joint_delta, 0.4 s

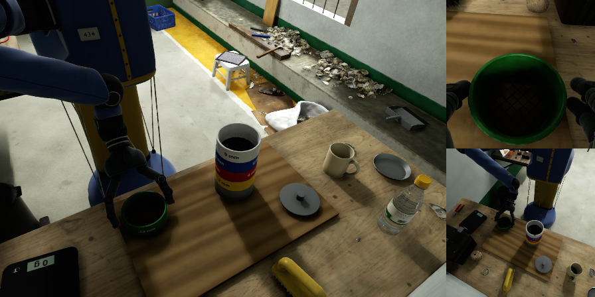R joints 111 29 -127 129 -66 -51 -80, 770 -143 52, 77 -4 -64, -5 -100 0, 133, tips 0 -78 177, 15 77 178, -15 77 178. Torso joints 630. Base. Camera 1280 -245 756, -59 42 -69, 55 84 4

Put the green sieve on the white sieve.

R486506508496500490490492t500499500i500492500m500492500 T499 B500500500
